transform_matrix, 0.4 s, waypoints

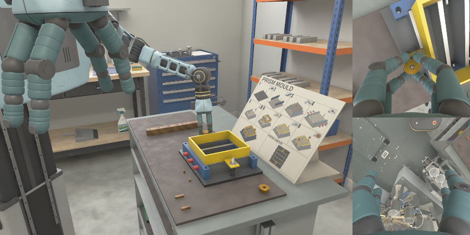R 427 -197 454, 0 0 -100, 0 100 0, 112, tips 19 -66 131, 19 66 131, -19 66 131, -19 -66 131. L 301 515 90, 13 -13 -98, 41 -90 17, 3, tips 19 10 131, 19 -10 131, -19 -7 129, -19 11 131. Base. Camera 658 -402 539, -44 82 -37, 89 46 -3
right matrix: -1.000 0.002 0.002 0.427 0.002 1.000 -0.001 -0.197 -0.002 -0.001 -1.000 0.454; gripper: 0.112; thumb: 0.019 -0.066 0.131; index: 0.019 0.066 0.131; middle: -0.019 0.066 0.131; ring: -0.019 -0.066 0.131
left matrix: 0.905 0.406 0.129 0.301 0.421 -0.898 -0.129 0.515 0.063 0.171 -0.983 0.090; gripper: 0.003; thumb: 0.019 0.010 0.131; index: 0.019 -0.010 0.131; middle: -0.019 -0.007 0.129; ring: -0.019 0.011 0.131
base: 0.000 0.000 0.000

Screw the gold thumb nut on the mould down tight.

right matrix: -1.000 0.002 0.001 0.426 0.002 1.000 0.001 -0.197 -0.001 0.001 -1.000 0.454
left matrix: 0.737 -0.663 0.128 0.301 -0.651 -0.748 -0.129 0.515 0.181 0.011 -0.983 0.089; thumb: 0.018 0.009 0.131; index: 0.019 -0.010 0.130; middle: -0.019 -0.010 0.130; ring: -0.019 0.009 0.131
base: 0.000 0.000 -0.001
